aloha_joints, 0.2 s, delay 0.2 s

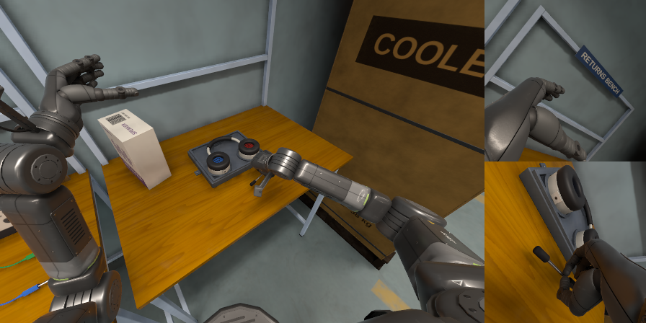R joints 43 42 -53 107 24 -68 14, 530 -209 43, 26 -34 -90, 84 53 4, 0, tips 17 37 106, 19 53 108, 7 44 67, -10 41 60, -22 41 54. L joints 36 8 -2 130 16 -64 78, 514 150 436, 66 -75 -1, -72 -62 -31, 96, tips 15 12 123, 21 -106 124, 4 -106 125, -13 -107 122, -28 -104 102. Torso joints 340. Base. Camera 78 -19 576, 70 -16 -70, -22 -98 0
[0.625, 0.136, -0.029, 2.276, 0.286, -1.116, 1.365, 1.00, 0.015, 0.012, 0.123, 0.021, -0.106, 0.124, 0.004, -0.106, 0.125, -0.013, -0.107, 0.122, -0.028, -0.104, 0.102, 0.757, 0.733, -0.930, 1.862, 0.421, -1.195, 0.243, 0.00, 0.017, 0.037, 0.106, 0.019, 0.053, 0.108, 0.007, 0.044, 0.067, -0.010, 0.041, 0.060, -0.022, 0.041, 0.054, 0.340, 0.000, 0.000, 0.000]

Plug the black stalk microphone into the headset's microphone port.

[0.625, 0.136, -0.029, 2.276, 0.286, -1.117, 1.365, 1.00, 0.015, 0.012, 0.123, 0.021, -0.106, 0.124, 0.004, -0.106, 0.125, -0.013, -0.107, 0.122, -0.028, -0.104, 0.102, 0.790, 0.795, -0.973, 1.874, 0.662, -0.990, -0.062, 0.00, 0.018, 0.039, 0.105, 0.019, 0.050, 0.106, 0.007, 0.045, 0.066, -0.010, 0.041, 0.060, -0.021, 0.041, 0.054, 0.340, 0.000, 0.000, 0.000]
